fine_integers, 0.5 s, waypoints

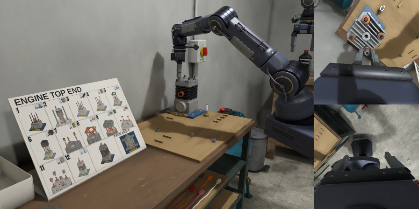R 340 -125 1210, 0 0 -100, 0 -100 0, 110. L 558 447 1072, -1 1 -100, -96 27 1, 22. Base. Camera -724 959 1298, 92 -28 -27, -29 -96 0
34049,-12464,120954,31405,-7,-38,11000,55761,44720,107216,18994,-24983,-162,2213,0,0,0

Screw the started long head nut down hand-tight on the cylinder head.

34066,-12425,120949,31414,-13,-29,11000,55735,44765,107300,29862,-9912,-117,2213,2,-1,-2
